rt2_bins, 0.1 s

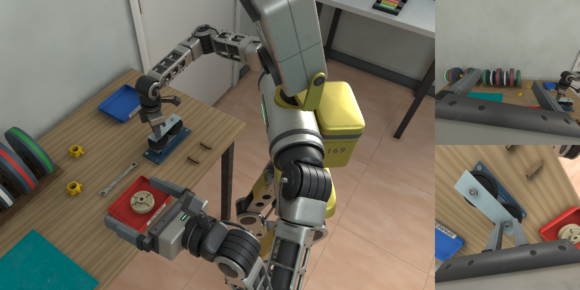R 440 -207 109, 0 0 -100, -39 92 0, 22. L 393 307 500, 84 -53 -7, -53 -81 -24, 110. Base. Camera 257 646 1069, -2 -63 -77, -100 4 0

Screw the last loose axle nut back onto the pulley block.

0 128 128 128 128 128 128 204 128 128 128 128 128 128 0 128 128 128
